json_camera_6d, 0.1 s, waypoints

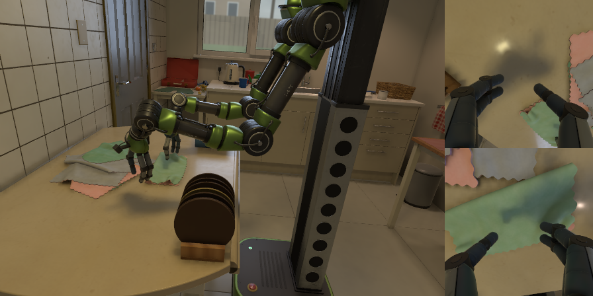R -236 24 1264, -8 93 35, 23 -33 92, 69, tips 0 -44 145, 12 42 147, -12 42 146. L -288 89 941, -7 92 37, -72 -31 62, 50, tips 0 34 145, 12 -33 147, -12 -33 147. Base. Camera 1342, 6 -93 -36
{"right": {"position": [-0.236, 0.024, 1.264], "rotation": [-0.970, -0.153, 0.191, 0.232, -0.329, 0.915], "gripper": 0.069, "thumb": [0.000, -0.044, 0.145], "index": [0.012, 0.042, 0.147], "middle": [-0.012, 0.042, 0.146]}, "left": {"position": [-0.288, 0.089, 0.941], "rotation": [-0.686, 0.226, -0.692, -0.724, -0.305, 0.618], "gripper": 0.050, "thumb": [0.000, 0.034, 0.145], "index": [0.012, -0.033, 0.147], "middle": [-0.012, -0.033, 0.147]}, "base": [0.000, 0.000, 0.000]}

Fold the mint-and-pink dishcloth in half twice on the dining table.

{"right": {"position": [-0.239, 0.027, 1.236], "rotation": [-0.997, -0.078, 0.008, 0.036, -0.362, 0.932], "gripper": 0.069, "thumb": [0.000, -0.044, 0.145], "index": [0.012, 0.043, 0.147], "middle": [-0.012, 0.043, 0.146]}, "left": {"position": [-0.290, 0.088, 0.934], "rotation": [-0.685, 0.226, -0.692, -0.725, -0.303, 0.619], "gripper": 0.051, "thumb": [0.000, 0.033, 0.146], "index": [0.012, -0.033, 0.147], "middle": [-0.012, -0.034, 0.147]}, "base": [0.001, 0.000, 0.000]}
